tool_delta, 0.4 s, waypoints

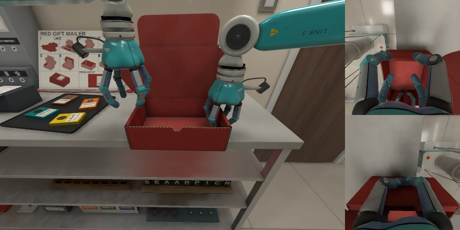R 134 220 312, 0 100 0, -72 0 -70, 12, tips 0 -6 120, 6 0 119, 0 20 119, -19 0 119. L -104 137 302, -1 100 0, -70 0 72, 60, tips 0 37 123, 37 0 123, 0 -37 124, -36 0 123. Base. Head 0 32. Camera 1055, 0 52 85, 100 0 0

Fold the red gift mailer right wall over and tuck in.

R500500501500500500488t500514491i481500487m500486493r514500493 L500499501500500500499i500500500m500500500r499500501 B549500500
